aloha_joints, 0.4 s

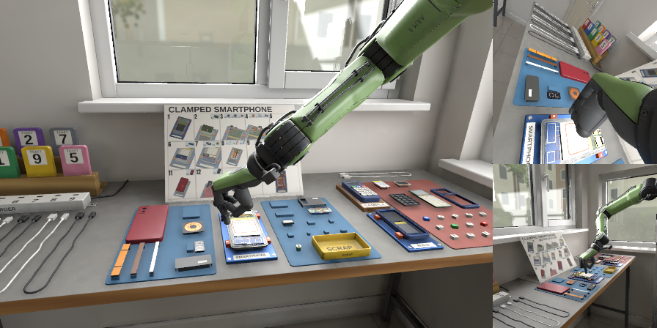R joints -43 65 113 -48 86, 324 -461 57, 4 -9 -100, 85 -52 8, 0, tips 21 44 80, 18 47 124, 6 44 74, -10 40 66. Torso joints 748. Base. Camera 383 94 375, -16 -93 -32, -99 17 2
[-0.745, 1.137, 1.969, -0.832, 1.496, 0.00, 0.021, 0.044, 0.080, 0.018, 0.047, 0.124, 0.006, 0.044, 0.074, -0.010, 0.040, 0.066, 0.748, 0.000, 0.000, 0.000]

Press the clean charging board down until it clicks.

[-0.831, 1.223, 1.909, -0.558, 1.405, 0.00, 0.021, 0.044, 0.081, 0.017, 0.047, 0.124, 0.006, 0.043, 0.075, -0.010, 0.040, 0.066, 0.748, 0.000, 0.000, 0.000]
